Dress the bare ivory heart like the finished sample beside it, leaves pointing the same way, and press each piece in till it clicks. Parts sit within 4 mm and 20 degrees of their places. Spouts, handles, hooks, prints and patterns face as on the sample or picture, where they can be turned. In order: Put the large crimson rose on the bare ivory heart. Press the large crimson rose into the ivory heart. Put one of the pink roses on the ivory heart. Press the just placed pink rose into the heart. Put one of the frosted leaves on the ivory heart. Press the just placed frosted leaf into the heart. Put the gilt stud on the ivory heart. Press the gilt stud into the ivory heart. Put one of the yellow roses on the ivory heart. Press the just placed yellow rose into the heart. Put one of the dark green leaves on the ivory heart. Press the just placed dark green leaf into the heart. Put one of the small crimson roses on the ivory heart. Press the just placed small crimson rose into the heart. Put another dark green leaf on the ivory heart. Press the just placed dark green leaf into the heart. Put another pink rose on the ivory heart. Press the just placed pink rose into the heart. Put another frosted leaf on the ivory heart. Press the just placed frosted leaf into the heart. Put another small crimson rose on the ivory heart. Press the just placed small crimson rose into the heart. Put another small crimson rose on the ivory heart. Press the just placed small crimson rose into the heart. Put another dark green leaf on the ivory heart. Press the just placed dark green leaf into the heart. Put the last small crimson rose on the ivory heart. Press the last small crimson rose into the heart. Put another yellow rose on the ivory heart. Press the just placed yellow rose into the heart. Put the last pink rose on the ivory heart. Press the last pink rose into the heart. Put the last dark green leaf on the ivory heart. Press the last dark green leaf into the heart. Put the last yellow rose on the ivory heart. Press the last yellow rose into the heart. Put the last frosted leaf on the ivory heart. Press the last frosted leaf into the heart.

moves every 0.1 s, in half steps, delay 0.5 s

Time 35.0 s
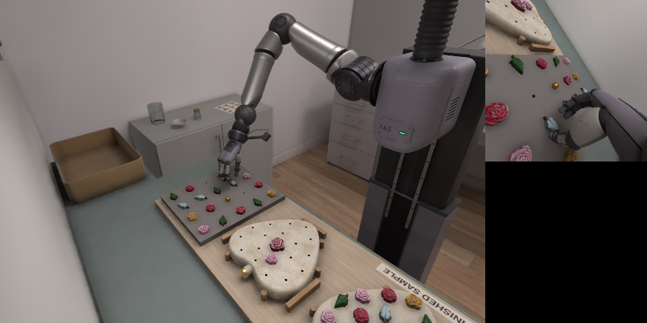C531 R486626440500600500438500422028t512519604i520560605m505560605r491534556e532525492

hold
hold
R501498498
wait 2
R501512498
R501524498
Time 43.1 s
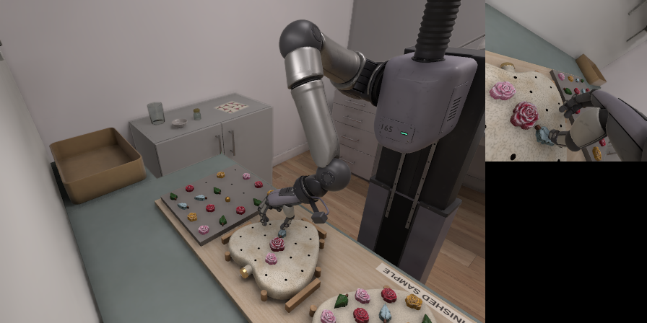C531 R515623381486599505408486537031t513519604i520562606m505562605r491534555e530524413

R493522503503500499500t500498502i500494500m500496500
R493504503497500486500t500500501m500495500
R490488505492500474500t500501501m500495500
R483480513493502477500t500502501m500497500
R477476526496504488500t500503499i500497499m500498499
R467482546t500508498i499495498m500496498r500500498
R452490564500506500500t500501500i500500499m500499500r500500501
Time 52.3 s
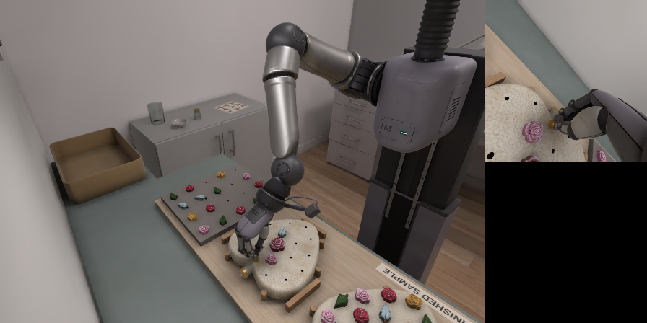C531 R501624358499600499416498445000t513534605i519542605m506542604r492534551e524526422

R425496574500520500500
R413498585500522500500
R408500594500522500500
R407500595500522500500
R405504594500522500500
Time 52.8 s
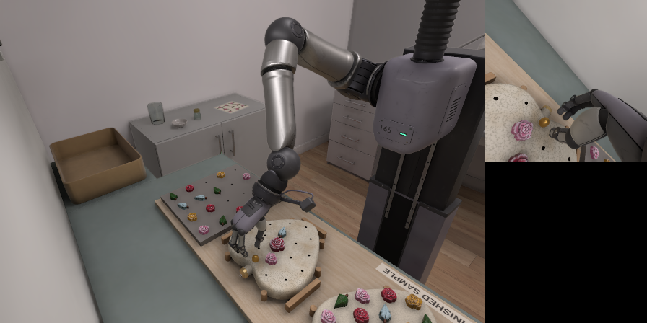C531 R499621361500600500414500449026t513520605i521559606m506558605r492534555e524523426

R407508591500522500500e481518550
R416516584502522501500
R425520576502520501500
R443522559502518501500
R459522541500514500500
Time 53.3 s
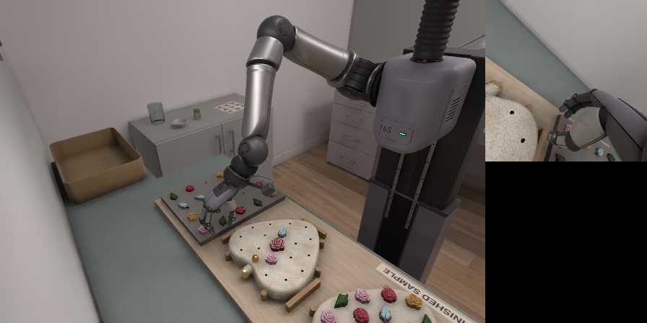C531 R480621379500600500407500464033t513517604i520563606m505562606r491534555e520523438

R479516522499510502500
hold
hold
hold
hold
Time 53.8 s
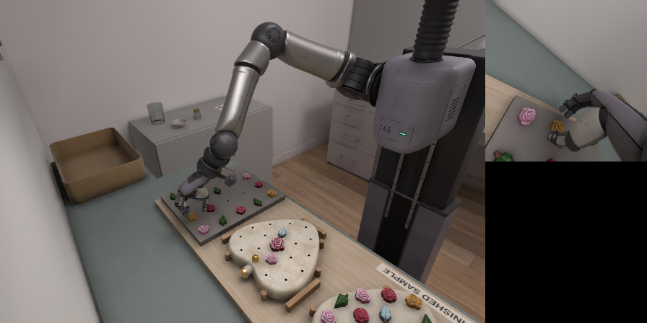C531 R462624397501600500402501479034t513517604i520563606m505562606r491534555e516527446

hold
hold
R502496497
hold
hold
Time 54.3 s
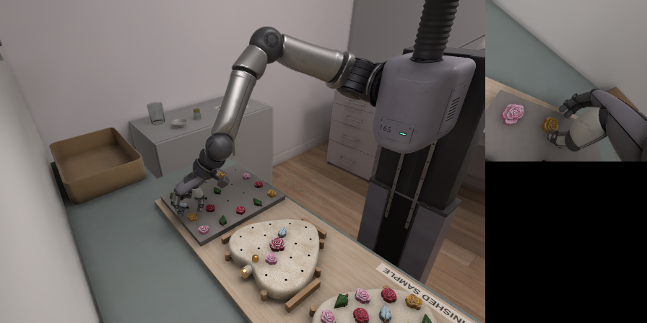C531 R459626400500600500401500483034t513517604i520563606m505562606r491534555e515529446

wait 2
R503512502
R503524502
R503528502
R502522501t500505500i500494500m500495500
R502512501t500506500m500494500
R503506499i500493500m500494500
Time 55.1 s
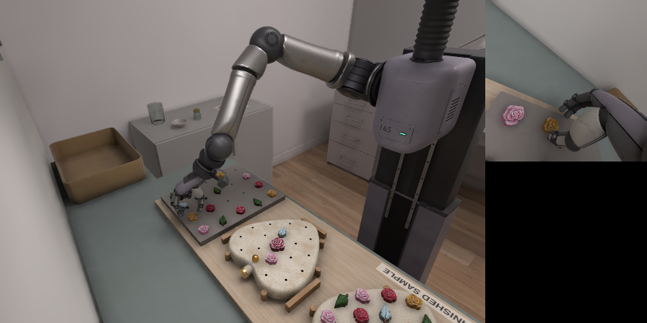C531 R459626400500600500401500483034t513517604i520563606m505562606r491534555e515529446

R503502499t500505500i500495500m500495500
Rt500501499i500498499m500499499
Rt500506499i499497499m500497499r500500499
Rt501511497i499495498m500495498r500500498
R503492499t501514496i499494498m500494497
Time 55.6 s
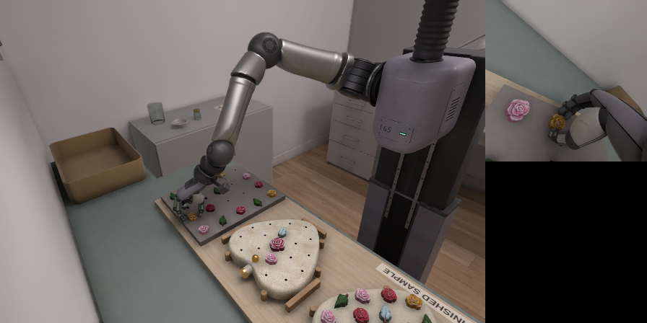C531 R459631400500600500401500483025t513521605i520558606m505558606r491534555e514532445

R501482498r500500498
R501470498500494500500i499493499m500493498r500500498
R504462498500488500500r500500498
R511456490500482500500i499493498m500494498r500500498
R524454480502478501500t501510498m500495498r500500498
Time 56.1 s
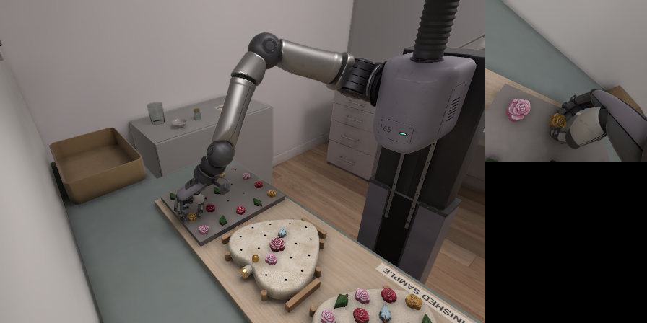C531 R459631400500600500401500483019t513523604i520555605m505555605r491534554e514533445

R544456459500474500500t500508498i499495498m500496498r500500498e514466504
R563462440500474500500m500496499r500501498e515470495
R580472422500472500500r500501498e513476482
R591482413500474500500t501509498r500501498e513482468
R598490405500472500500e513488456
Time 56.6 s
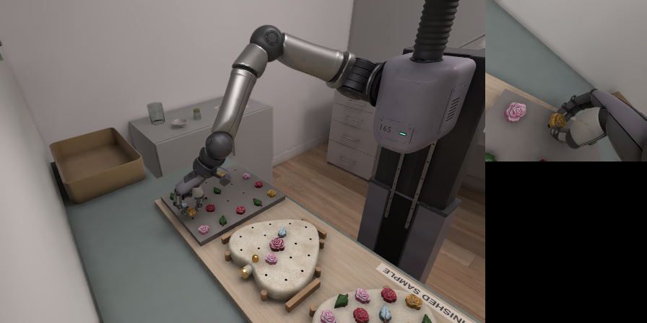C531 R460625399500600500403500476018t513524604i520554605m505555605r492534551e516528447

R598496405500474500500e513494452
R592500411500472500500e513498452
R583500422500474500500e511500455
R564504441500476500500
R545508457500482500500
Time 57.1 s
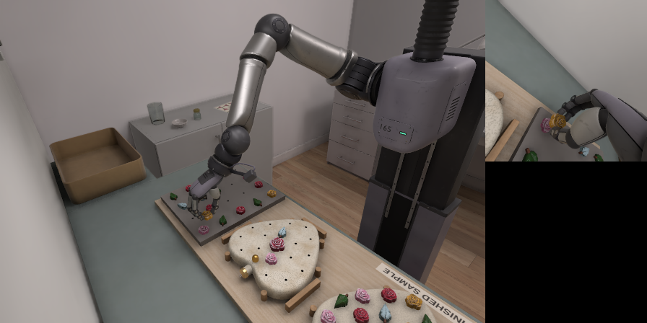C531 R474618385500600500410500457019t512523604i520554605m505555605r491535548e519522444

R526510476500488500500
hold
R504500498498498499500
hold
hold
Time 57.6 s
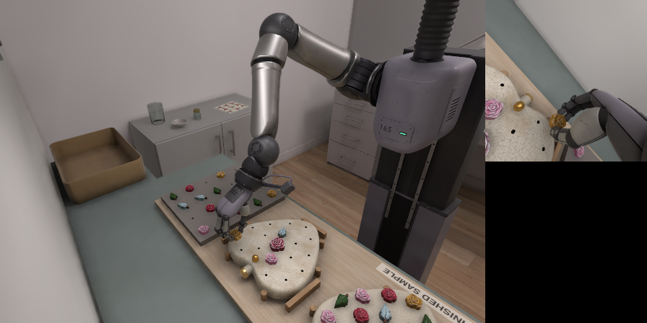C531 R492619368500600500420500440019t512523604i520554605m505555605r491535547e521521435

R502508501
R502518501
R502522501
R502520501
R502516501
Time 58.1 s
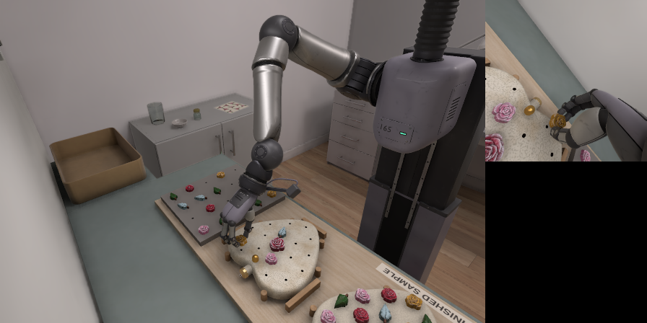C531 R494620366500600500422500437019t512523604i520554605m505555605r491535547e521522433

R502514501
R503508499
R503504499
hold
hold
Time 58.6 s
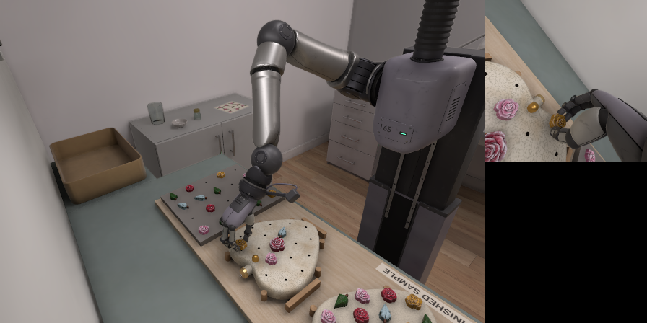C531 R494623366500600500422500437019t512523604i520554605m505555605r491535547e520525433

hold
R503504499t501505499i500498500m500498499
R503508499t500499500i500499500m500499500
Rt500498500i500501500m500502500
R503500499t500497500i500503500m500503500
R503484499t500498500m500503500
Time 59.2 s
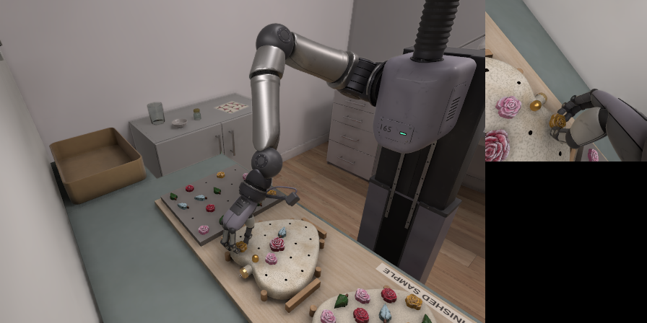C531 R494625366500600499422500437019t512523604i520554605m505555605r491535547e519527432

R501472498t500501500i500500499m500500499
R494470494495500509500t500497500i500504500m500505500r500499503
R488476488491500515500i500505500r500499504
R482484484487500518500t500496500r500499505
R479492480485500517500r500499505
